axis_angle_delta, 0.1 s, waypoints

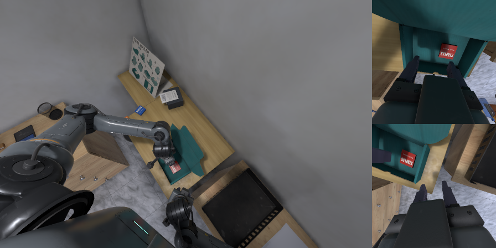R 168 23 152, 22 8 -97, 15 -99 -5, 40. L 267 191 113, 1 0 -100, -41 -91 0, 73. Base. Head 35 68. Camera 207 33 941, 31 22 -93, 57 -82 0

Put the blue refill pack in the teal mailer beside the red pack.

right position: 0.0 0.0 0.0; rotation: 0.04 0.04 -1.00 0.3
left position: 3.6 9.3 0.7; rotation: 0.92 0.34 0.21 0.1
base: 0.0 0.0 0.0
head: -0.1 0.0
